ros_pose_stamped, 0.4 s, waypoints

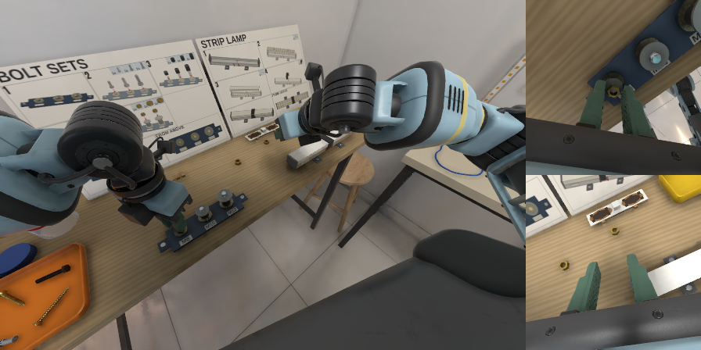R 566 -213 917, 71 6 -70, 8 -100 -1, 33. L 446 87 845, -1 -1 -100, -62 -78 1, 21. Base. Head -20 48. Camera 226 -27 1179, 63 -23 -74, -34 -94 0
right_pose: {position: {x: 0.5655, y: -0.2128, z: 0.9168}, orientation: {x: -0.922, y: -0.032, z: -0.386, w: 0.021}}
right_gripper: {position: 0.0333}
left_pose: {position: {x: 0.4460, y: 0.0865, z: 0.8448}, orientation: {x: 0.944, y: -0.329, z: -0.005, w: 0.005}}
left_gripper: {position: 0.0205}
base: {forward: 0.0000, left: 0.0000, turn_left: 0.000}
head: {pan: -0.349, tilt: 0.839}

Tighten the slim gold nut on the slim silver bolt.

right_pose: {position: {x: 0.5660, y: -0.2130, z: 0.9173}, orientation: {x: -0.922, y: -0.034, z: -0.385, w: 0.022}}
left_pose: {position: {x: 0.4463, y: 0.0862, z: 0.8445}, orientation: {x: 0.991, y: 0.132, z: -0.005, w: 0.003}}
base: {forward: 0.0001, left: 0.0000, turn_left: 0.000}
head: {pan: -0.349, tilt: 0.835}
